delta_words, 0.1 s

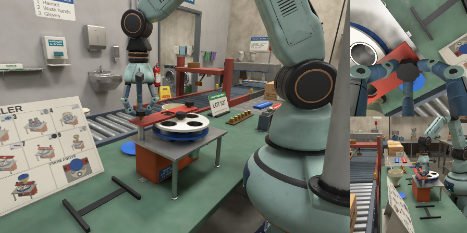R -108 176 621, 0 100 0, -94 0 33, 30, tips 0 -25 146, 20 12 146, -19 10 146. Base. Camera 426, 1 30 95, 100 -2 0

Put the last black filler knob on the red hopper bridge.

R down 5 close 15t500513495i486491494m514490493
